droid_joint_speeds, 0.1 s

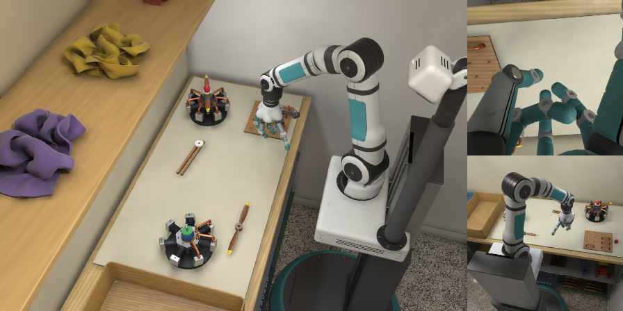R joints 31 10 125 2 46 -65, 416 -210 179, 0 2 -100, 84 54 1, 20, tips 0 -18 147, 110 -36 130, 10 14 147, -10 15 147, 20 7 93. Torso joints 729. Base. Camera 173 1082 1487, 19 -64 -74, -96 -28 0

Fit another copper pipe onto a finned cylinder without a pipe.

[0.58, 0.39, -0.42, -0.01, 0.03, 0.31, 0.87, 0.000, 0.000, 0.000, 0.000, 0.000, 0.000, 0.000, 0.000, 0.000, 0.000, 0.000, 0.000, 0.000, 0.000, 0.000, 0.000, 0.000, 0.000, 0.00]
